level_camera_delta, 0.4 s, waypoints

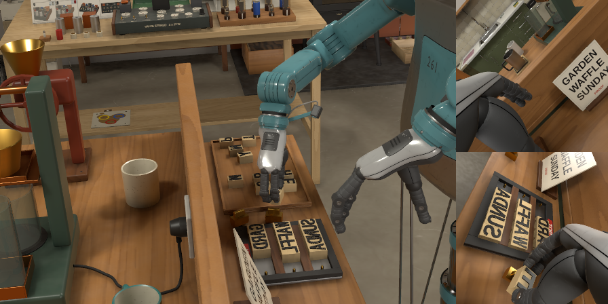R 66 781 1380, 6 98 17, -34 18 -92, 31, tips 15 23 124, 21 69 125, 5 70 125. L 186 541 867, 0 100 0, 100 0 2, 96, tips 15 12 123, 21 -106 124, 4 -106 125. Base. Camera 853, -2 44 90, 100 5 0

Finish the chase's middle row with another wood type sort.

R507503404492562506485t502516496i499490498m500494498 L500500500 B500500500
